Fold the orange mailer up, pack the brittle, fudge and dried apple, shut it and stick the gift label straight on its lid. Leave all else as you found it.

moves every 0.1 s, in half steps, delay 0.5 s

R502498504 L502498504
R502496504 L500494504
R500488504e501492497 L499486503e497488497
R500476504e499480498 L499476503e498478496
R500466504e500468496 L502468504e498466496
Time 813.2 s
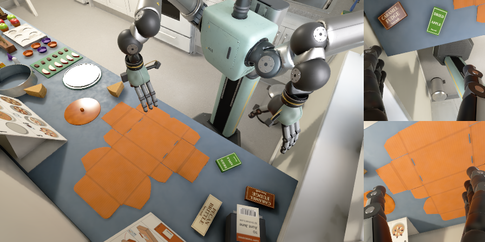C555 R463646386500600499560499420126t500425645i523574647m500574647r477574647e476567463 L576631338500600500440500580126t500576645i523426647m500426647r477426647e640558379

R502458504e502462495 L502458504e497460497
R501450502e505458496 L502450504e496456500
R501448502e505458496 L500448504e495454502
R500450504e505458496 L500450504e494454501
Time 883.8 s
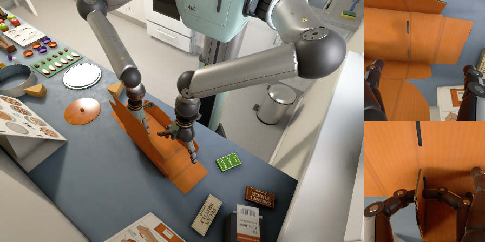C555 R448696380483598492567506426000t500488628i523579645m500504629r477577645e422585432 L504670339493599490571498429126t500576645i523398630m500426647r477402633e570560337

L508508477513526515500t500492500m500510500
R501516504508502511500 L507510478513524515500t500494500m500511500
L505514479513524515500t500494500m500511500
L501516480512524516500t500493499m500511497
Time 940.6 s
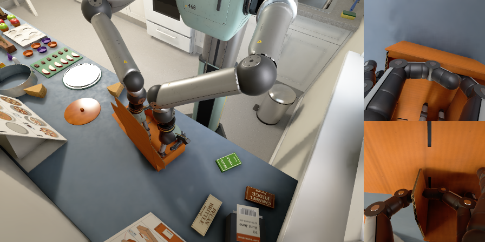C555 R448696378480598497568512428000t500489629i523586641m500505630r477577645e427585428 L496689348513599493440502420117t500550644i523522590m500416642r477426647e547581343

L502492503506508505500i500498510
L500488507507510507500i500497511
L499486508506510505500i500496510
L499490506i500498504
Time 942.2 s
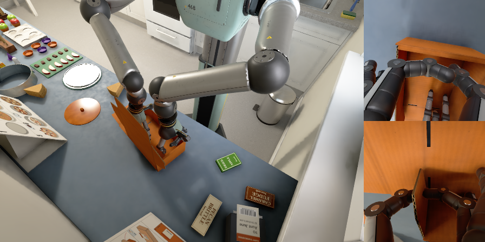C555 R449696377481598497568511428000t500489629i523585641m500505630r477577645e426585428 L496678349509600496432504426116t500549644i523521598m500416642r477429648e552572340

L511494480490402507500e517500496
L509492479492402506500e512496496
L511494480492402506500
L511496480492408506500
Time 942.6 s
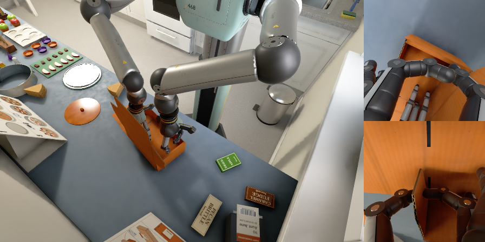C555 R449696377481598497568512428000t500489629i523585641m500505630r477577645e427585428 L497672346508600496474498404116t500549644i523521598m500416642r477429648e554566340

L507498490495442503500
L502498496
hold
hold
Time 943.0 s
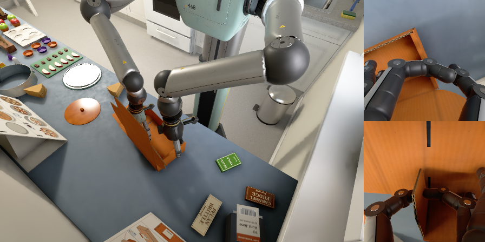C555 R449696377480598497568512428000t500489629i523585641m500505630r477577645e427584428 L499671342507600494545492411116t500549644i523521598m500416642r477429648e558566339

hold
Lt500504501i500496514m500501500
Lt500512503i500477539m500504502r500499499
Lt500519502i500434550m500508504r500498499
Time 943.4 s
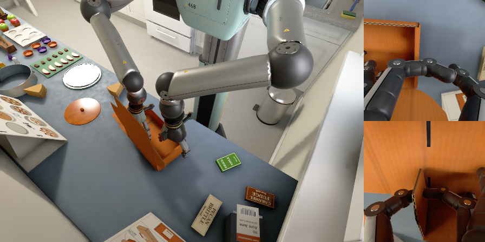C555 R449696377481598497568511428000t500489629i523585641m500505630r477577645e427584428 L500671340507600494567491426116t500549644i523521598m500416642r477429648e559568338

Lt500522500i500419535m500508504
Li500429510m500506503r500498499
Lt500509498i500463496
Li500482495
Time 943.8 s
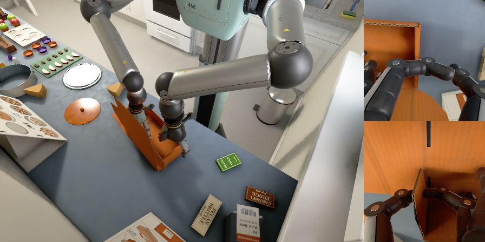C555 R449696377481598497568511428000t500489629i523585641m500505630r477577645e427584428 L500671340507600494566491426118t500553646i523517615m500417643r477429648e559568338

Lm500501500
Rt500514490i500497502m500477483 L501508502t500500499i500499499m500502500r500502500
Rt500505497i500499501m500491495 L505546504t500496500i500504500m500505500r500505500
Rt500499500i500499500m500499500 L509588506t500495500r500505500
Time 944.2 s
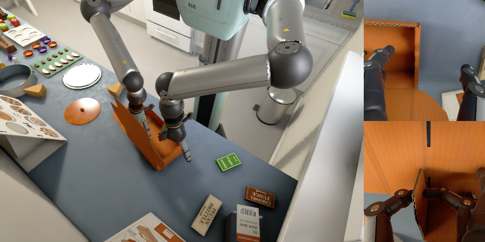C555 R449696377481598497568511428000t500489629i523585641m500505630r477577645e427584428 L500671340507600494566491426126t500574646i523434649m500425647r477426647e559568338

Ri500499500m500500501 L514606510i500503500m500504500r500504500
Rt500499499m500501500 L516602513t500493502i500503501m500503501r500503501
Ri500498502m500501500 L512572511500500503500t500501500i500499500m500500499r500501500
R505520504t500497500i500498502m500503500 L506542505t500497501i500501500m500502500r500502500e493520505
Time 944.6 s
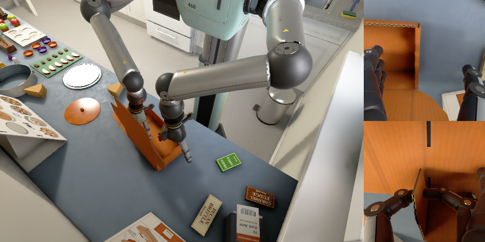C555 R448696377480598497568512428000t500488629i523586641m500505630r477577645e427584428 L500675341507600494566491426126t500573645i523430647m500428647r477429647e559570338

Rt500493500i500499501m500509500r500508496 L503528500t500487503i500507502m500507502r500507502
R507518503t500491500i500508496m500512500r500514492 L502530499t500501499i500500499m500500499r500499500
R507508503t500490500i500508495m500513500r500514492 L503530498m500499499
R507496500505500507500t500489500i500511492m500512500r500513492 Lm500498499r500497499
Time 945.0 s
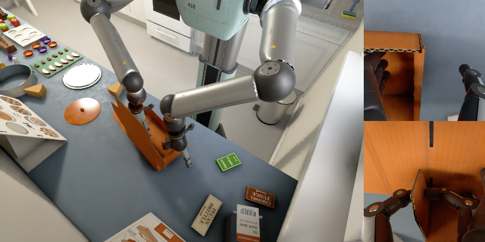C555 R448696378480598498568512427002t500486629i523589638m500507630r477577645e427584428 L503695343507600494566491426118t500568646i523433648m500432647r477433647e558583340

R503486500490500492500t500489500i500506495m500511500r500509494 Lr500498500
R499482506476500476500t500490502i500507494m500510500r500508494
R495480511466500465500t500493501r500507495 Lr500501501
R497478510464502462500t500497501i500502498 Li500504502m500503502
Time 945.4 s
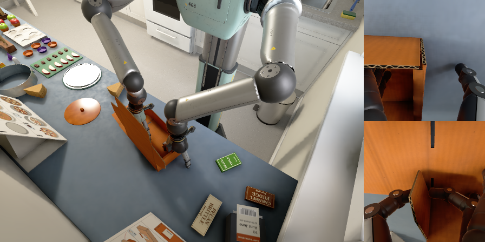C555 R449697379479598499567514427021t500479629i523597634m500518630r477589639e428585427 L503697343503600497566496425115t500566647i523432647m500433646r477433647e560584339

R500478507465502461500t500499500e430504616 Li500505502m500503502r500502502
R501478504464500459500 Lm500503501
R501480504466500458500 Lm500502501
R500482510466496458500
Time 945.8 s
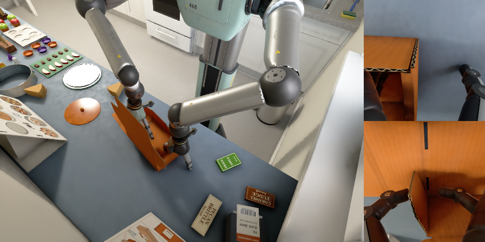C555 R449693378493598483568492427044t500468630i523603629m500530631r477600631e415583441 L503698342501600498566497425121t500569645i523430645m500430645r477431646e561584339

R503484535463482465500
R503488567462474473500 Li500504501r500499500
R506496596478480479500e490504607
R509502604497492482500e494490582
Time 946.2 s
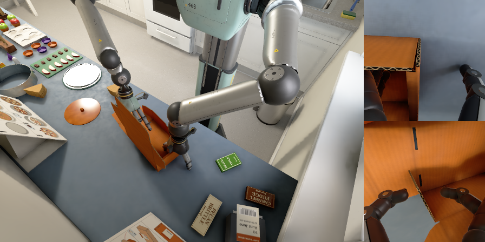C555 R449688379520589459559456433047t500467629i523603629m500531631r477602629e403586466 L503697343501600498566497425120t500569645i523432646m500432647r477433647e561584339

R508504567
R503502522502500496500 Lr500498500
hold
Lr500497500
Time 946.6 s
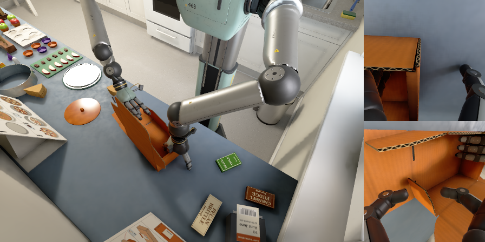C555 R451686392543572446556432453047t500467629i523603629m500531631r477602629e399589490 L503697343501600498566497425119t500569645i523432646m500433647r477434647e561584339

hold
hold
R520500532504506495500
R543502560507510490500 Lr500497500
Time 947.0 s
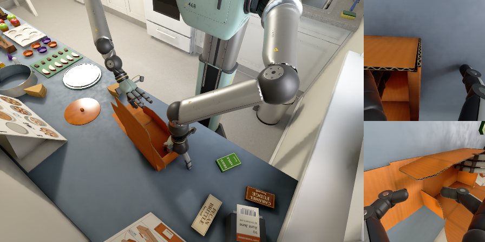C555 R452686401546571447553430452047t500467629i523603629m500531631r477602629e399588496 L503697343502600498566497425119t500569645i523432646m500433647r477434647e561584339

R553504561505508489500
R554504535497504492500
R554506496
R542506463e501520450 Lr500496500
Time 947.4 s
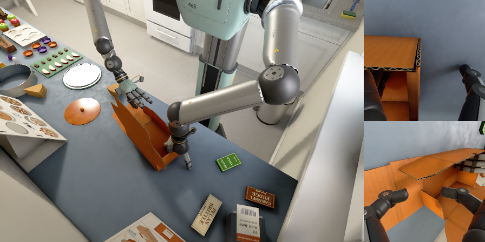C555 R453686403547571447551430451047t500467629i523603629m500531631r477602629e399588498 L503697343501600498566497425119t500569645i523432646m500432647r477433647e561584339

R507504444e498508442
R469504436 Li500504502
R462504432502498503500
R472502429506498505500
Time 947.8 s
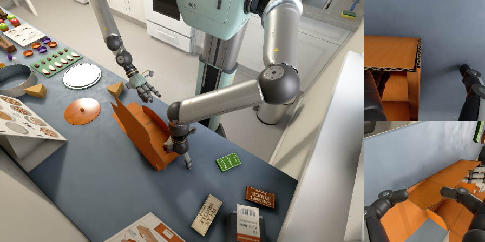C555 R465687411548569445545427449047t500467629i523603629m500531631r477602629e401591502 L503697343502600497566497425119t500569645i523432646m500433647r477433647e561584339

R492502430506500505500m500499500
R512502430t500502500i500497502m500495499r500498501 Li500505501r500496499
R533502443501500502500t500501499i500499500m500499500r500500499
R549502455501500502500m500501500r500501499e516512440 Lm500502500
